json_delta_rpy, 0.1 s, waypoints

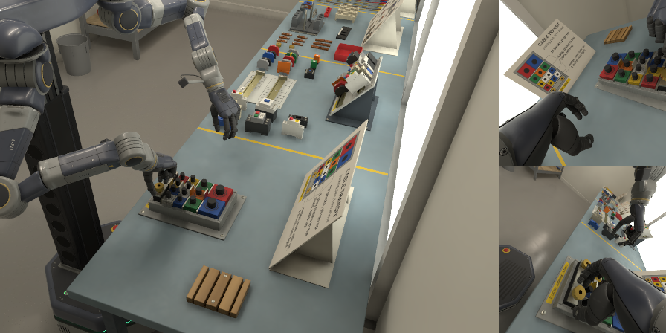R 353 -113 93, 1 0 -100, 9 100 0, 41, tips 9 13 124, 24 69 125, 6 70 125, -10 40 63, -22 39 55. L 447 152 131, 0 -1 -100, -86 50 0, 36, tips 14 -22 124, 24 -72 126, 6 -72 126, -10 -40 66, -21 -39 59. Base. Camera 878 -952 960, -22 74 -63, 95 32 5

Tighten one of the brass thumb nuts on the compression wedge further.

{"right": {"position": {"x": -0.3, "y": 3.1, "z": 10.3}, "rotation": {"roll": 0.0, "pitch": 0.1, "yaw": 0.5}, "grip": 0.40, "thumb": {"thumb_x": 4.0, "thumb_y": 7.0, "thumb_z": 1.0}, "index": {"index_x": -0.2, "index_y": 0.5, "index_z": 0.1}, "middle": {"middle_x": -0.2, "middle_y": 0.1, "middle_z": 0.0}, "ring": {"ring_x": -0.1, "ring_y": 0.1, "ring_z": 1.1}, "little": {"little_x": -0.1, "little_y": 0.1, "little_z": 3.6}}, "left": {"position": {"x": -0.3, "y": 0.3, "z": 0.2}, "rotation": {"roll": 0.3, "pitch": 0.1, "yaw": 0.8}, "thumb": {"thumb_x": 0.1, "thumb_y": 0.0, "thumb_z": 0.0}, "index": {"index_x": 0.0, "index_y": -0.1, "index_z": 0.0}, "middle": {"middle_x": 0.0, "middle_y": -0.1, "middle_z": 0.0}, "ring": {"ring_x": -0.1, "ring_y": 0.0, "ring_z": -0.7}, "little": {"little_x": -0.4, "little_y": -0.3, "little_z": -0.9}}, "base": {"forward": -0.1, "left": 0.1, "turn_left": 0.0}}
